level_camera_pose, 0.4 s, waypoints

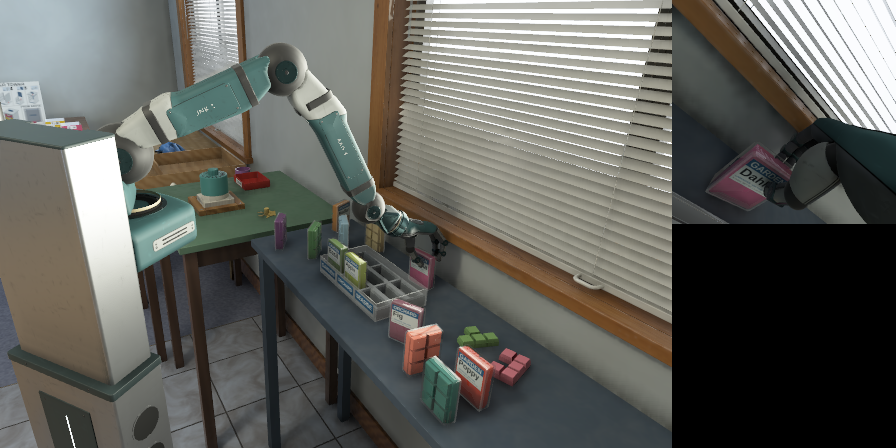R 242 559 1089, 32 95 4, 88 -31 35, 29, tips 15 24 124, 21 67 126, 4 69 125. Base. Camera 643, 1 39 92, 100 -2 0
R560640522532595504588469535029t500500500i500500500m500500500 B500500500

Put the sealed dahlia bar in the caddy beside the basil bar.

R560640522532595503588469535009i500491500m500498500
